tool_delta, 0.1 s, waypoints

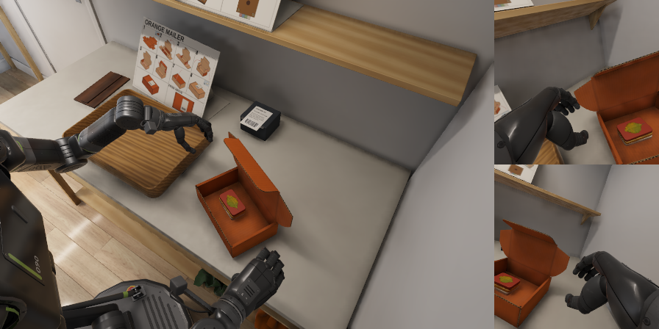R 25 693 263, 15 78 60, 72 -50 47, 42, tips 15 19 124, 21 75 125, 4 76 125, -12 76 122, -27 78 109. L -137 705 638, 42 89 -15, -78 27 -57, 46, tips 15 -17 124, 21 -78 125, 4 -78 125, -13 -79 122, -28 -81 109. Base. Camera 894, 1 78 62, 100 -1 0

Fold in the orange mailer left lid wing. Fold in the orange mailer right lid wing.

R500502501500500500501t500500500i500500500m500500500r500500500l500500500 L499499499500501500501t500500500i500499500m500500500r500501500l500500500 B500500500
